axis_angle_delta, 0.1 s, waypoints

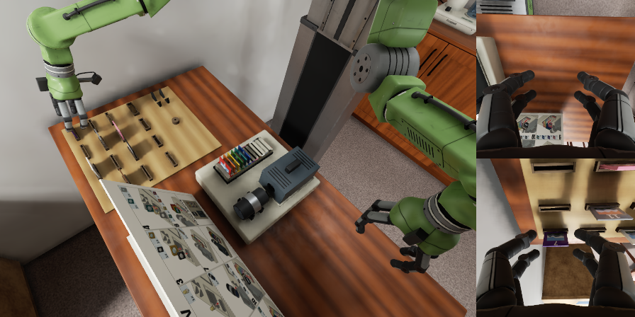R 656 -324 72, 30 1 -95, -1 100 0, 58, tips 19 -37 146, 18 37 146, -18 38 146, -18 -37 146. L 259 443 151, 0 0 -100, 0 100 0, 67, tips 18 41 146, 18 -41 146, -18 -41 146, -18 41 146. Base. Camera 600 329 623, -39 -39 -83, -78 62 8

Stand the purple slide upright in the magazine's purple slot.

right position: -0.1 0.0 -2.0; rotation: 0.98 0.03 -0.17 0.1; gripper: 5.8; thumb: 0.0 0.0 0.0; index: 0.0 0.0 0.0; middle: 0.0 0.0 0.0; ring: 0.0 0.0 0.0
left position: 0.0 0.1 0.0; rotation: 0.28 0.96 0.00 0.2; gripper: 6.7; thumb: 0.0 0.0 0.0; index: 0.0 -0.1 0.0; middle: 0.0 -0.1 0.0; ring: 0.0 0.0 0.0
base: 0.0 0.0 0.0
